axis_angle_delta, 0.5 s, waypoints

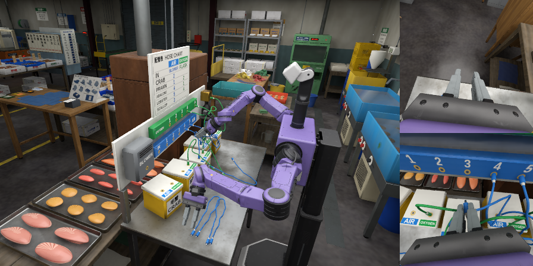R 593 0 277, 73 8 -68, 24 -96 14, 11. L 404 567 156, 0 64 -77, 100 0 0, 28. Base. Camera 103 1255 929, 32 -84 -43, -93 -37 3

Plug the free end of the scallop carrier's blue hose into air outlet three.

right position: 5.0 1.1 -0.5; rotation: 0.52 -0.18 -0.84 15.8; gripper: 0.0
left position: 0.0 0.0 0.0
base: 0.0 0.0 0.0
